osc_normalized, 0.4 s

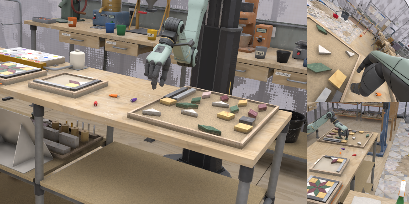R 605 219 92, 3 0 -100, 98 22 3, 25, tips 19 25 148, 19 87 151, 8 52 89, -13 48 80. Base. Camera 1836 1290 535, -71 -63 -31, -68 73 8

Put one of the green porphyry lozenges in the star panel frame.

[-0.131, 0.341, -0.047, -0.011, 0.003, 0.594, 0.57, 0.000, 0.000, 0.000, 0.000, 0.000, 0.000, 0.000, 0.000, 0.000, 0.000, 0.000, 0.000, 0.000, 0.000, 0.000]
